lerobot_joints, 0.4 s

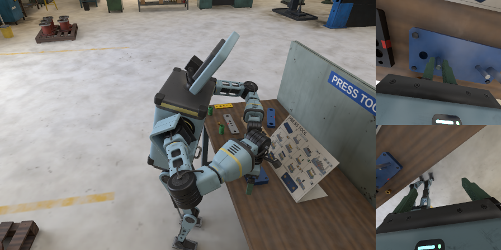R joints 131 73 -101 122 107 -101 50, 345 -350 316, 0 1 -100, 0 -100 -1, 110. L joints 90 28 -101 112 76 -79 108, 364 88 60, -1 0 -100, 38 -93 -1, 20. Torso joints 505. Base. Camera 250 -1042 1087, -18 78 -60, 97 23 0
{"right_j1.pos": 131.4, "right_j2.pos": 72.8, "right_j3.pos": -100.8, "right_j4.pos": 121.6, "right_j5.pos": 107.5, "right_j6.pos": -100.6, "right_j7.pos": 49.7, "right_grip.pos": 100, "left_j1.pos": 90.4, "left_j2.pos": 28.4, "left_j3.pos": -101.4, "left_j4.pos": 112.1, "left_j5.pos": 75.6, "left_j6.pos": -78.8, "left_j7.pos": 108.2, "left_grip.pos": 18, "t1.pos": 504.8, "forward.pos": 0.0, "left.pos": 0.0, "turn_left.pos": 0.0}

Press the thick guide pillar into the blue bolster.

{"right_j1.pos": 131.3, "right_j2.pos": 72.7, "right_j3.pos": -100.9, "right_j4.pos": 121.6, "right_j5.pos": 107.4, "right_j6.pos": -100.6, "right_j7.pos": 49.7, "right_grip.pos": 100, "left_j1.pos": 90.8, "left_j2.pos": 28.7, "left_j3.pos": -101.1, "left_j4.pos": 112.8, "left_j5.pos": 76.0, "left_j6.pos": -79.2, "left_j7.pos": 108.3, "left_grip.pos": 23, "t1.pos": 504.8, "forward.pos": -0.2, "left.pos": 0.0, "turn_left.pos": 0.0}
